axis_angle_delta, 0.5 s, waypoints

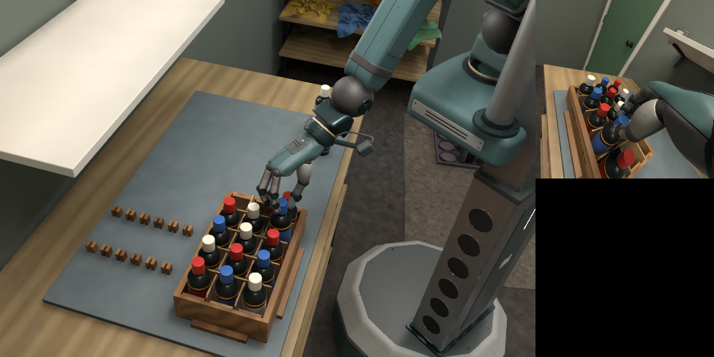R 92 588 977, -13 23 -96, 29 94 19, 16, tips 15 30 124, 22 60 126, 4 62 126. Base. Camera -409 1058 1690, 55 -47 -69, -62 -78 4

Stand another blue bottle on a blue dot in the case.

position: 0.1 0.0 -3.0; rotation: 0.38 -0.63 -0.67 0.2; gripper: 0.2; thumb: 0.2 1.0 -0.2; index: -0.1 -0.6 -0.2; middle: 0.1 -0.3 -0.1
base: 0.0 0.0 0.0
